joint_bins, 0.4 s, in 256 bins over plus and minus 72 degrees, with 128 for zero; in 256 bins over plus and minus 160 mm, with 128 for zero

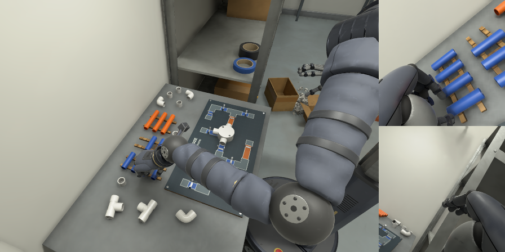R joints -47 39 -19 122 -4 33 13, 258 -102 152, 61 61 -50, 36 35 86, 96, tips 15 -12 123, 21 106 124, 4 106 125, -13 107 122, -28 104 102. L joints -38 54 21 98 36 -42 37, 356 582 51, 0 0 -100, -86 -51 0, 14, tips 15 -27 124, 16 -67 125, 7 -43 75, -10 -40 66, -22 -39 59. Torso joints 842. Camera -36 718 700, 54 -41 -73, -61 -79 -1

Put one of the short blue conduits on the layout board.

128 128 128 128 128 128 128 255 128 128 128 128 128 128 128 128 128 128 128 128 128 128 128 134 125 121 122 124 132 127 36 128 128 128 128 128 128 128 128 128 128 128 128 128 128 128 128
